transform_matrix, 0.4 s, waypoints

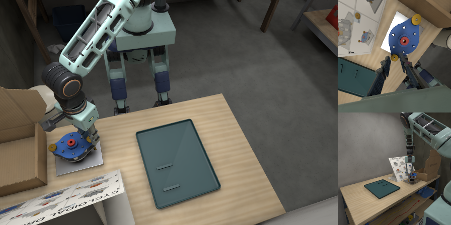R 516 -257 116, 0 0 -100, -71 -70 0, 31. Base. Camera 905 -142 806, -51 21 -83, 27 96 8
matrix: 0.704 -0.710 0.004 0.516 -0.710 -0.704 0.001 -0.257 0.002 -0.004 -1.000 0.116; gripper: 0.031
base: 0.000 0.000 0.000

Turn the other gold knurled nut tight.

matrix: 0.705 -0.709 0.004 0.508 -0.709 -0.705 0.001 -0.259 0.002 -0.004 -1.000 0.167
